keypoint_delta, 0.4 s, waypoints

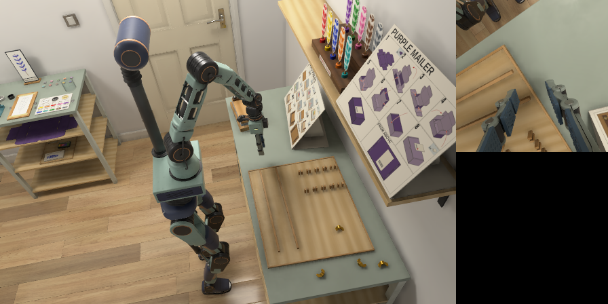R 10 1274 1179, 9 99 -13, 14 11 98, 46. Base. Camera 1399, -9 73 67, 99 12 0

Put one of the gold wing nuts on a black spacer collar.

R536513365503492482527497485
